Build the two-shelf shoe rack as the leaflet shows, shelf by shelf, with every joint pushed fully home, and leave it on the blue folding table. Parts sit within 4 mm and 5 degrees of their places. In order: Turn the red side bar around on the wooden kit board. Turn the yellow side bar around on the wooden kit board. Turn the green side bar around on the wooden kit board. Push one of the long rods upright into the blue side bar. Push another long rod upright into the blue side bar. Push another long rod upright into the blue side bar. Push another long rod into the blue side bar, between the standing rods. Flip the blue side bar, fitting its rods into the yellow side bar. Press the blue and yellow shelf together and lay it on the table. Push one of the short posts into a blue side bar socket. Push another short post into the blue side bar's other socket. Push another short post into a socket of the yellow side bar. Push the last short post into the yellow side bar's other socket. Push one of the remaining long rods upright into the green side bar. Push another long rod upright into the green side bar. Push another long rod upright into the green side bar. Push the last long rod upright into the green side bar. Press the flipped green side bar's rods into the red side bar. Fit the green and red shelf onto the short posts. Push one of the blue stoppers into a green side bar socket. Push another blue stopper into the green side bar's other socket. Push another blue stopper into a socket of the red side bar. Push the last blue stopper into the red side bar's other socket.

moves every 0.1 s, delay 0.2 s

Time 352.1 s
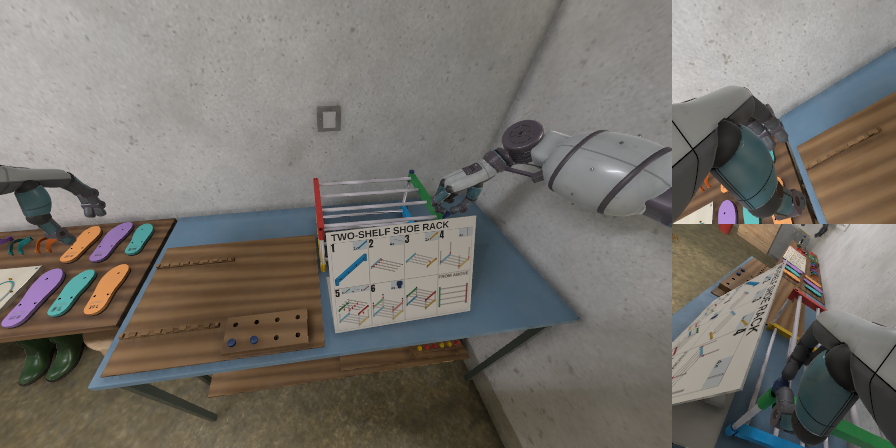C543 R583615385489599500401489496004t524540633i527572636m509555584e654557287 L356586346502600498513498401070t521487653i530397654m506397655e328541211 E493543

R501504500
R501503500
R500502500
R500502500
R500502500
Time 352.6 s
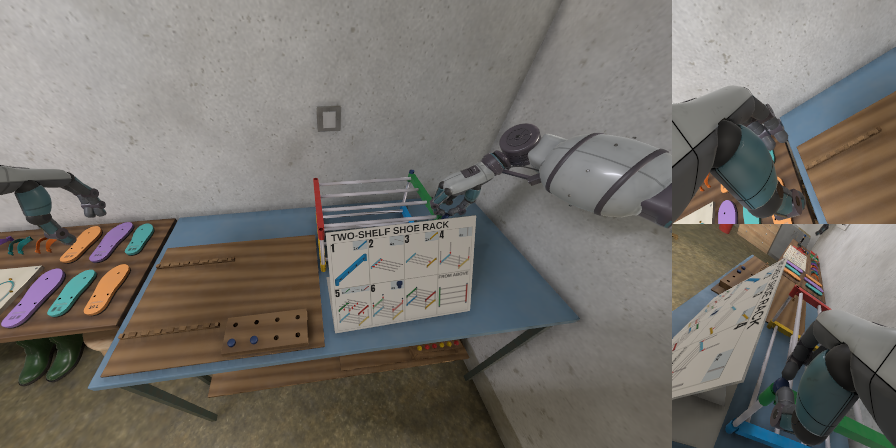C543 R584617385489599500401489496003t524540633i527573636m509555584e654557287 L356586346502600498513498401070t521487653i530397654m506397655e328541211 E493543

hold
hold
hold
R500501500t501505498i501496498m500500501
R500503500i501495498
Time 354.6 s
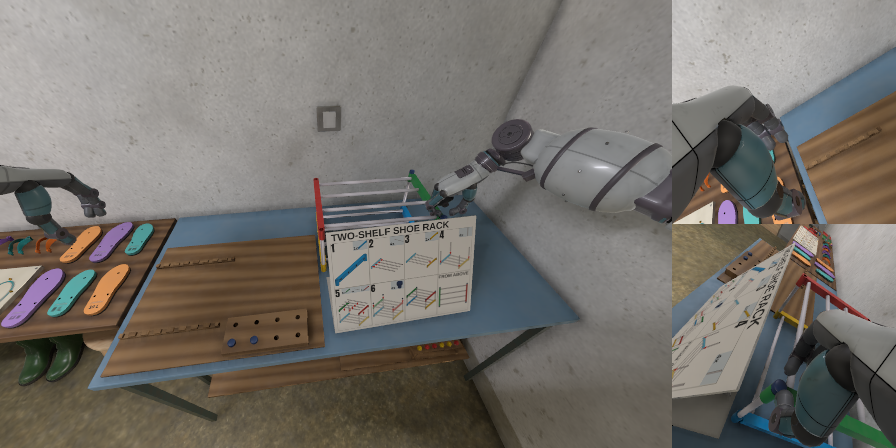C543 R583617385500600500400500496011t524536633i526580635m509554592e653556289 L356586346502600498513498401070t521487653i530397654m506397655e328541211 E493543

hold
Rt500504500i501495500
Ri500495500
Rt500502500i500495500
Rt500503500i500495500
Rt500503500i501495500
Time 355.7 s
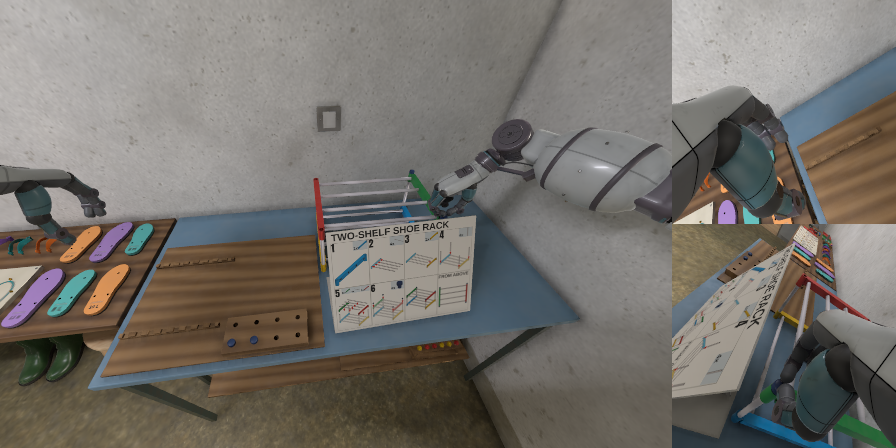C543 R583617385500600500400500496000t524545633i528566635m509554592e653556289 L356587346502600498513498401070t521487653i530397654m506397655e328541211 E493543

Rt500505500
Rt500502499i500497499
Rm500500497
Rt500501498m500499496
R500501500
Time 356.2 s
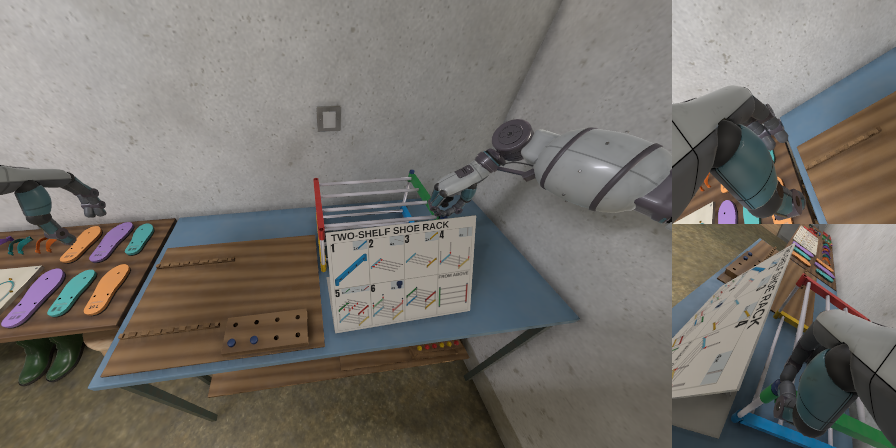C543 R583617385500600500400500496000t524549634i528565636m509554592e653556289 L356587346502600498513498401070t521487653i530397654m506397655e328541211 E493543

R500503500m500500496
R500506500
R500507500
R501509500i500499500m500500499
R501511500t502510495i502492496
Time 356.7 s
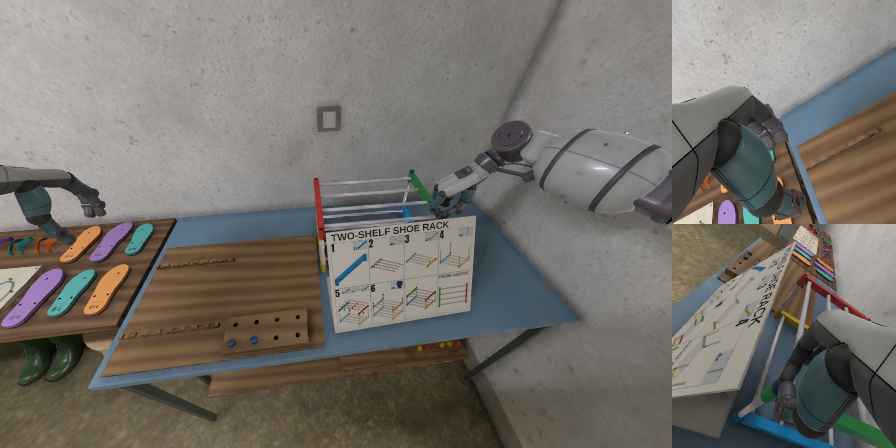C543 R583618385500600500400500496000t524548633i528564634m509554586e653557289 L356586346502600498513498401070t521487653i530397654m506397655e328541211 E493543

R501512500t503519491i503485491m500500498
R502513500t504523487i504481487m500500497
R502514500i503481488m500500496
Rm500500496
R501515500
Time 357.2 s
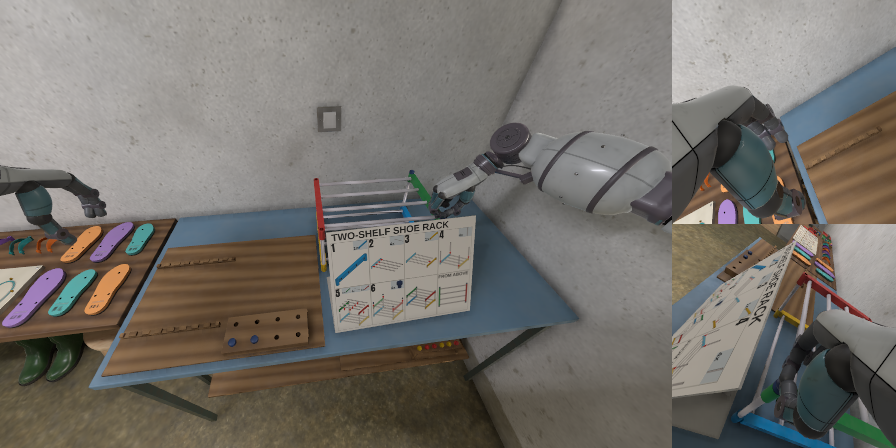C543 R583619385500600500400500496000t523550631i529563633m509554584e653557289 L356587346502600498513498401070t521487653i530397654m506397655e328542212 E493543

Rm500501497
hold
hold
Rm500501499
hold
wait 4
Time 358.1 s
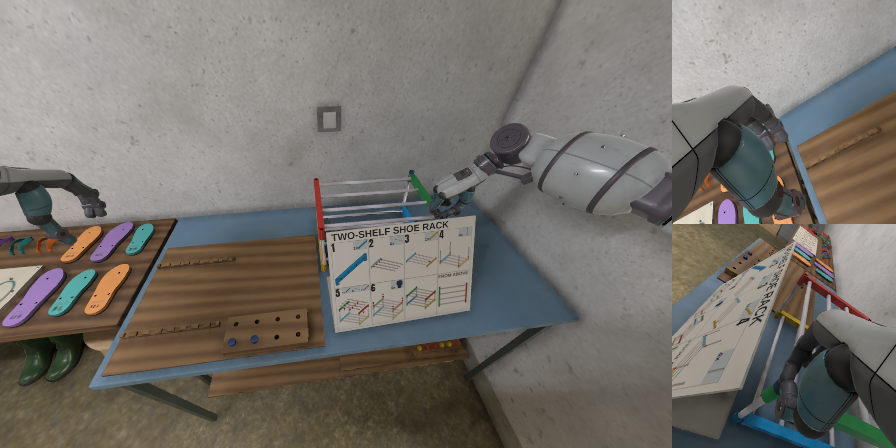C543 R583619385500600500400500496000t523550631i529563633m509556578e653557290 L356587346502600498513498401070t521487653i530397654m506397655e328542212 E493543

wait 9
R502514500t504518491i503484491
R501511500t503514494i502487494m500500499
R500505500t503511496i502491496
R498497499t502509497i501493497
R491484495500501500500t502503498i500499499m500499503
R484470491500503501500t501492501i498511501m500499507
R478460487500503501500t501485501i497519501m500497511e505485494
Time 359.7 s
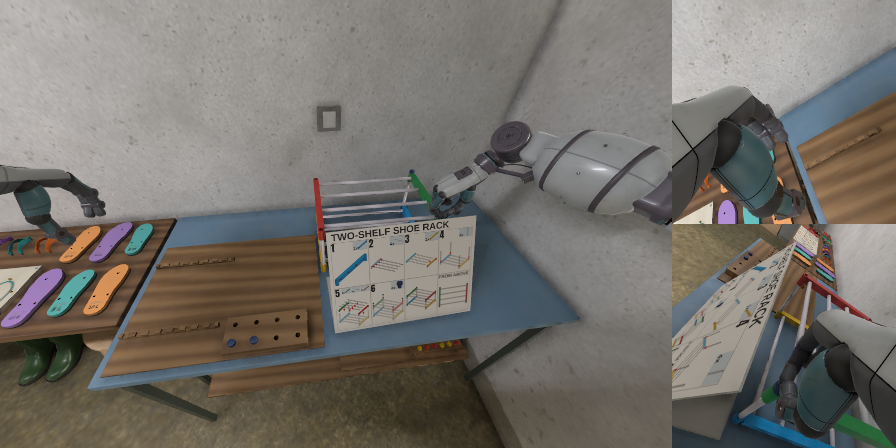C543 R581616383500600499400500497000t523549633i528563634m509556578e653556288 L356586346502600498513498401070t521487653i530397654m506397655e328541210 E493543

R474459484500503501500t501484502i498518501m500500508
R469465483500503501500t500489501m500501508
R466476481500503501500m500501505
R461486479500503502500
R456495476499503502500
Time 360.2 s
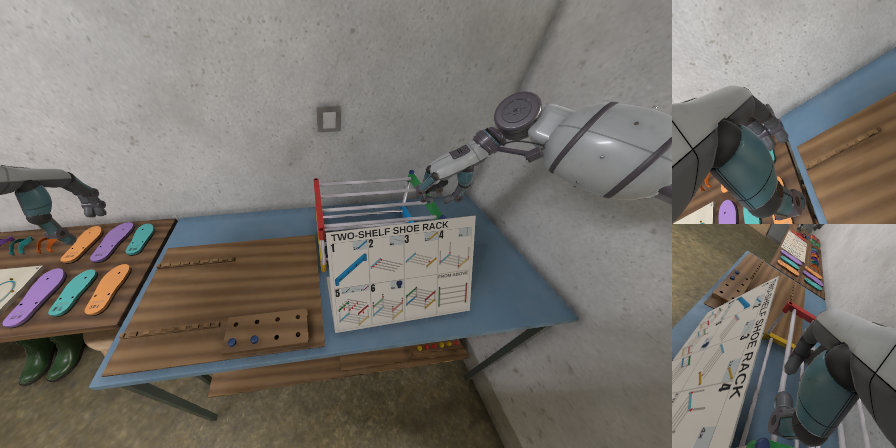C543 R566597376499600501400499503016t524533634i526583635m509555591e655551287 L356587346502600498513498401070t521487653i530397654m506397655e328541211 E493543

R453500474499503501500e497500505
R453500474500503501500e496499507
R453500474500502502500e494500509
R453502474500502502500
R453501475500503502500
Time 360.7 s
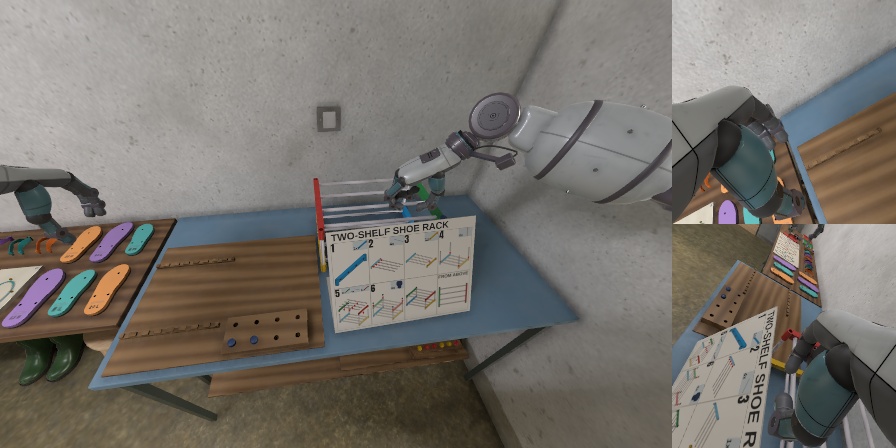C543 R541595362497600500400497509016t524532634i526583635m509555592e653551290 L356587346502600498513498401070t521487653i530397654m506397655e328541211 E493543

R453502474500503502500
R453501474e487502518
R453501474500502501500e484500521
R453501474500503501500e481502523
R454504475500503502500e479505523
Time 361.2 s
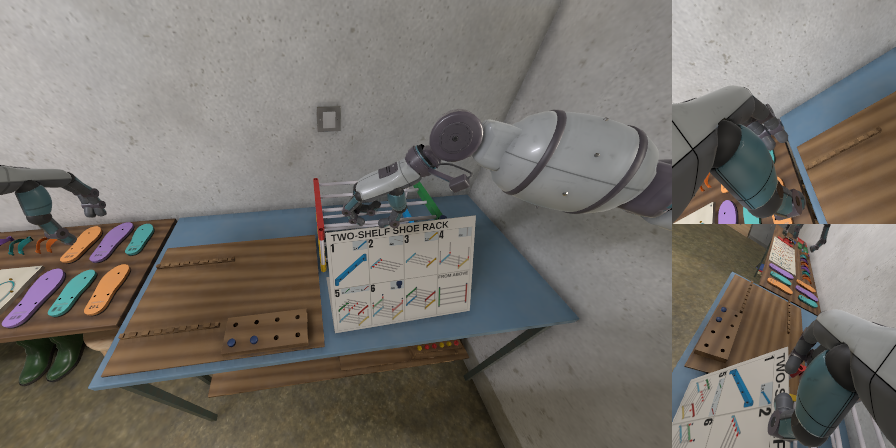C543 R516596348496600501401496513016t524532634i526583635m509555592e646552300 L356587346502600498513498401070t521487653i530397654m506397655e328542211 E493543

R457511476500503502500
R459519478
R462528479500502501500
R464533480500503502500
R465536480500503502500
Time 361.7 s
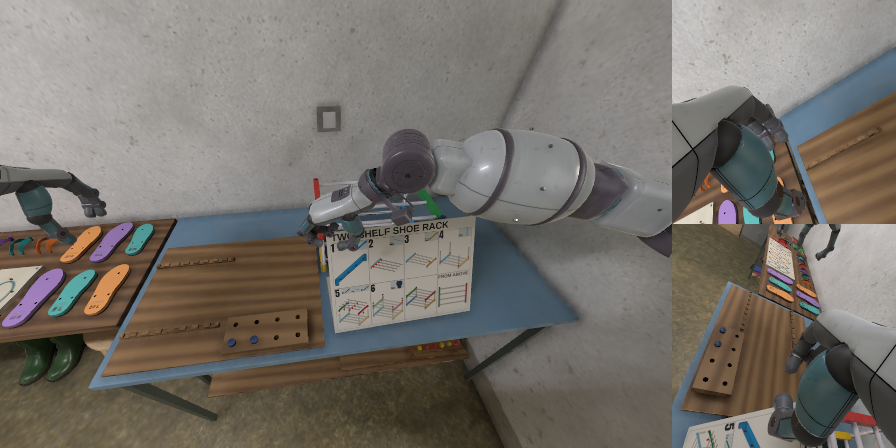C543 R492603336495600501402494518016t524532634i526583635m509555592e633558312 L356587346502600498513498401070t521487653i530397654m506397655e328542211 E493543

R465536480501503501500e472526516
R464536481501503501500e470527515
R464535481501503501500
R464536480500503501500
R465536480500503502500
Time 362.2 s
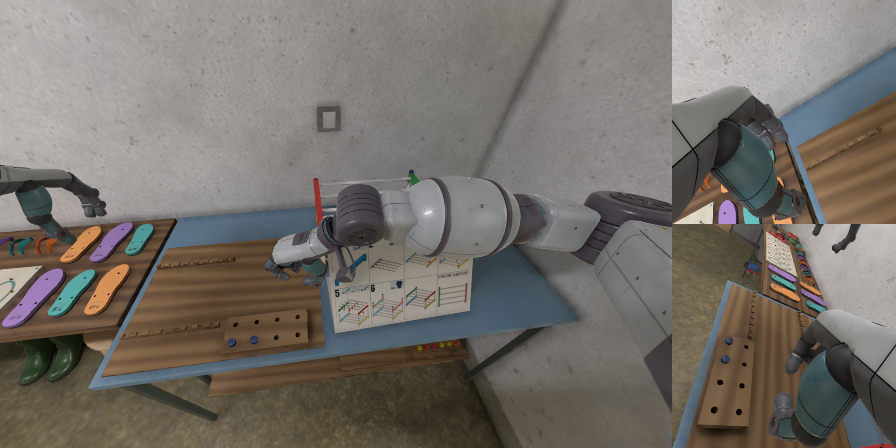C543 R473622325493600502403493524016t524532634i526583635m509555592e617573321 L356587346502600498513498401070t521487653i530397654m506397655e328542211 E493543

R465536481
R465536481501502501500
R465536481501503501500e464537499
R468536482501503501500e467535496
R475534486501502501500e475531493
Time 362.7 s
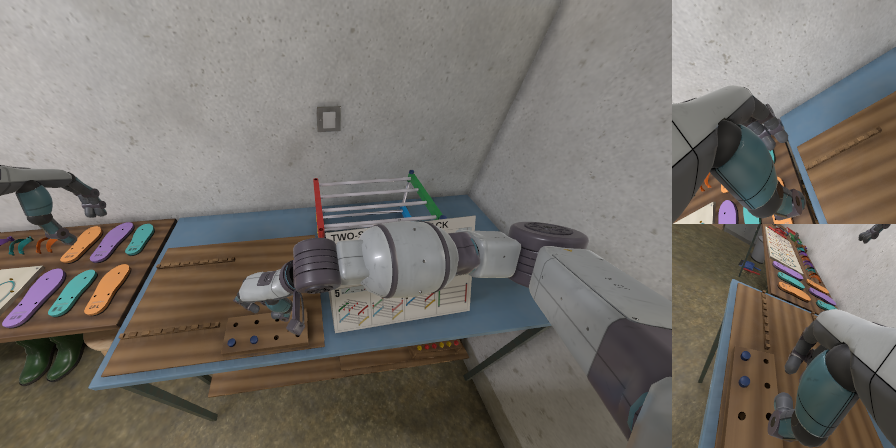C543 R453641315491600502405491528016t524532634i526583635m509555592e597593323 L356587346502600498513498401070t521487653i530397654m506397655e328542211 E493543

R484532491
R493529496500501500500
R499525499
R501519500
R500512500
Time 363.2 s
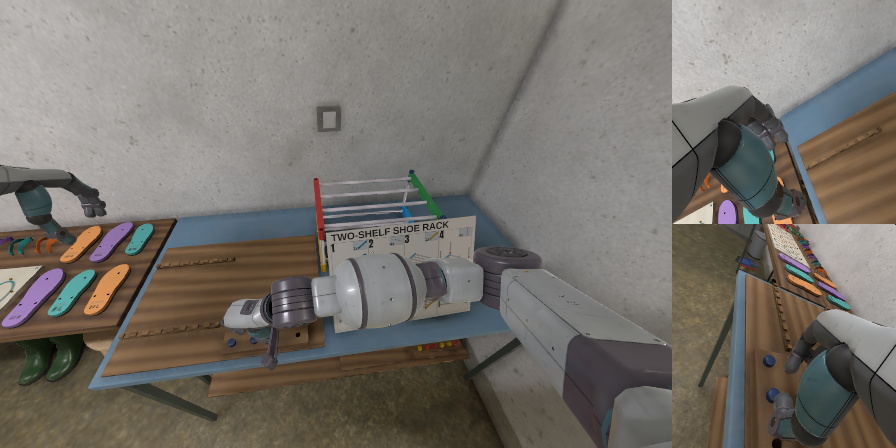C543 R445657310491600502405491531016t524532634i526583635m509555592e589605319 L356587346502600498513498401070t521487653i530397654m506397655e328541211 E493543

hold
R500502500
hold
hold
hold
R500502501
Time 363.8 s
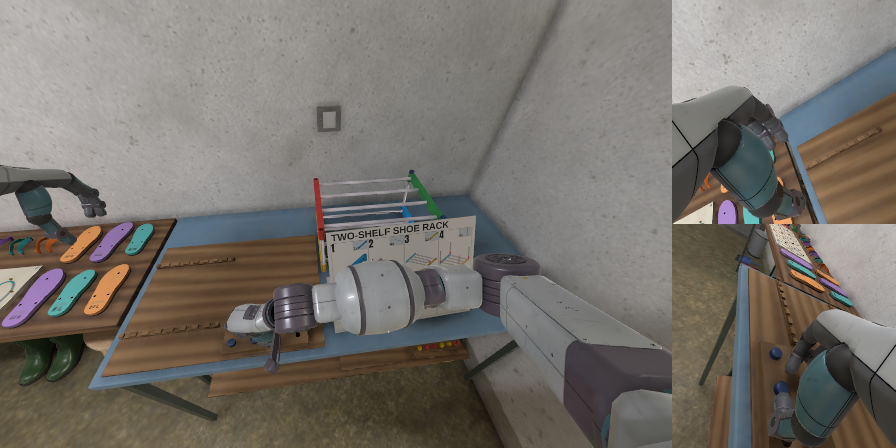C543 R445660310491600503405490531016t524532634i526583635m509555592e590607318 L356587346502600498513498401070t521487653i530397654m506397655e328541211 E493543

R500504502
R500506502
R501508501
R501507500
R500505500
hold
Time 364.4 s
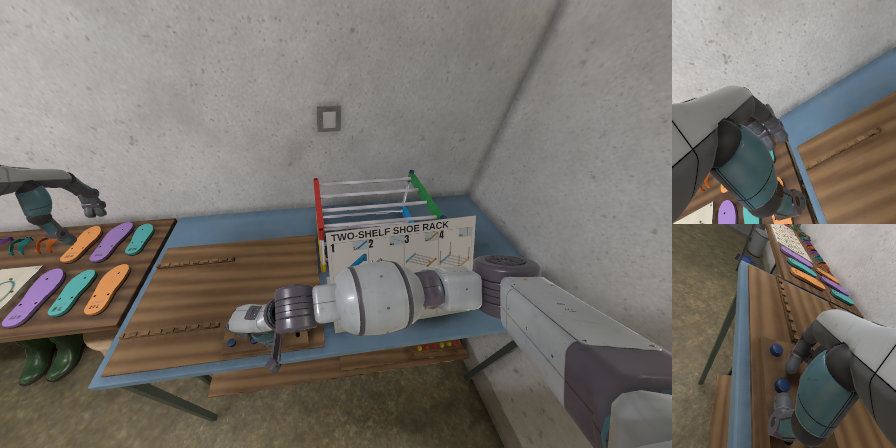C543 R445663311491600502405490531016t524532634i526583635m509555592e590608317 L356587346502600498513498401070t521487653i530397654m506397655e328542211 E493543

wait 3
Rt501500500
hold
R499501500
Rt500503500i500497500
Rt500505500i500495500
hold
